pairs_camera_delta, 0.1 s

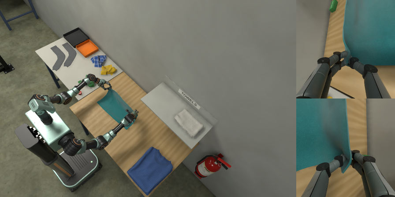R -127 147 2021, 17 -12 98, 63 -75 -20, 0, tips 0 -4 146, 12 6 147, -12 6 147. L -401 -114 2141, 68 40 62, -63 75 20, 0, tips 0 8 146, 12 -2 146, -12 0 146. Base. Camera 1944, 10 -50 -86

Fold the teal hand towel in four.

R: position x=-2 y=-1 z=-7 rotation rx=+0.3 ry=+0.1 rz=-0.6 thumb thumb_x=+0 thumb_y=+35 thumb_z=-26 index index_x=+0 index_y=-29 index_z=-18 middle middle_x=+0 middle_y=-28 middle_z=-17 | L: position x=-3 y=+0 z=-7 rotation rx=+0.0 ry=-0.1 rz=+0.0 thumb thumb_x=+0 thumb_y=-33 thumb_z=-24 index index_x=+0 index_y=+25 index_z=-15 middle middle_x=+0 middle_y=+25 middle_z=-16 | base forward=+0 left=+0 turn_left=+0.0
